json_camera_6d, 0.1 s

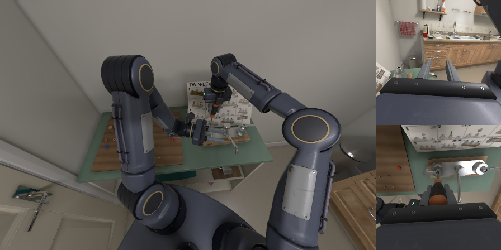R 124 -71 642, 0 62 79, 99 -11 8, 29. L 146 50 577, 98 19 -9, -21 77 -60, 36. Base. Head 25 52. Camera 1583, 0 -62 -79
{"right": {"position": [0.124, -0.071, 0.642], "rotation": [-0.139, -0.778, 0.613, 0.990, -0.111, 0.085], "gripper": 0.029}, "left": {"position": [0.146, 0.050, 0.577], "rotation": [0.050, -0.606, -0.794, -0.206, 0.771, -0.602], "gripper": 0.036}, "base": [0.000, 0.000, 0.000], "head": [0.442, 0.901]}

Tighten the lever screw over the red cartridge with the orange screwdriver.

{"right": {"position": [0.125, -0.072, 0.642], "rotation": [-0.557, -0.651, 0.515, 0.830, -0.439, 0.344], "gripper": 0.000}, "left": {"position": [0.146, 0.050, 0.577], "rotation": [0.048, -0.606, -0.794, -0.206, 0.772, -0.601], "gripper": 0.036}, "base": [0.000, 0.000, 0.000], "head": [0.442, 0.901]}
